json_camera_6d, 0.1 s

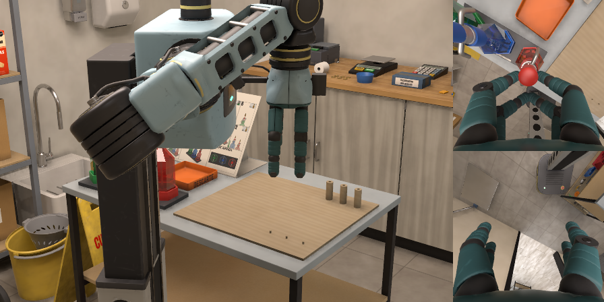R 93 3 976, 1 94 33, 11 -33 94, 112, tips 19 -66 131, 19 66 131, -19 66 131, -19 -66 131. L -211 -91 1982, 0 91 42, 99 5 -9, 21, tips 19 18 130, 19 -19 131, -19 -4 125, -19 6 126. Base. Camera 839, -1 -94 -33
{"right": {"position": [0.093, 0.003, 0.976], "rotation": [-0.993, -0.028, 0.112, 0.115, -0.331, 0.937], "gripper": 0.112, "thumb": [0.019, -0.066, 0.131], "index": [0.019, 0.066, 0.131], "middle": [-0.019, 0.066, 0.131], "ring": [-0.019, -0.066, 0.131]}, "left": {"position": [-0.211, -0.091, 1.982], "rotation": [0.102, -0.419, 0.902, 0.995, 0.046, -0.091], "gripper": 0.021, "thumb": [0.019, 0.018, 0.130], "index": [0.019, -0.019, 0.131], "middle": [-0.019, -0.004, 0.125], "ring": [-0.019, 0.006, 0.126]}, "base": [0.000, 0.000, 0.000]}

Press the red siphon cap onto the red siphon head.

{"right": {"position": [0.093, 0.003, 0.977], "rotation": [-0.993, -0.027, 0.112, 0.115, -0.331, 0.937], "gripper": 0.112, "thumb": [0.019, -0.066, 0.131], "index": [0.019, 0.066, 0.131], "middle": [-0.019, 0.066, 0.131], "ring": [-0.019, -0.066, 0.131]}, "left": {"position": [-0.211, -0.088, 1.983], "rotation": [0.101, -0.417, 0.903, 0.995, 0.046, -0.090], "gripper": 0.006, "thumb": [0.018, -0.012, 0.114], "index": [0.019, 0.027, 0.097], "middle": [-0.019, 0.024, 0.104], "ring": [-0.019, -0.023, 0.104]}, "base": [0.000, 0.000, 0.000]}
